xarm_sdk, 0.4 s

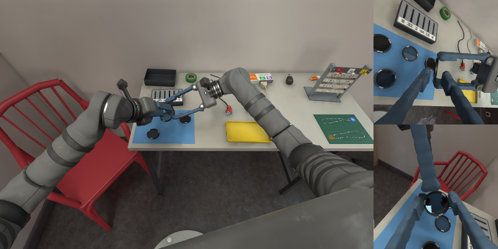R 563 -92 124, 10 91 -41, 87 12 48, 52. L 544 -57 142, 46 -58 -67, -20 -80 56, 22. Camera 92 -20 637, 59 -16 -79, -26 -97 0
right.set_servo_cartesian([563.1, -92.2, 124.0, 130.6, -50.7, 140.2])
right.set_gripper_position(355)
left.set_servo_cartesian([544.5, -57.0, 141.9, 140.1, -29.3, 8.0])
left.set_gripper_position(154)

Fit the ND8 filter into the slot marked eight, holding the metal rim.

right.set_servo_cartesian([563.1, -92.3, 124.1, 130.6, -50.7, 140.2])
right.set_gripper_position(316)
left.set_servo_cartesian([550.9, -64.8, 132.2, 140.2, -29.3, 8.5])
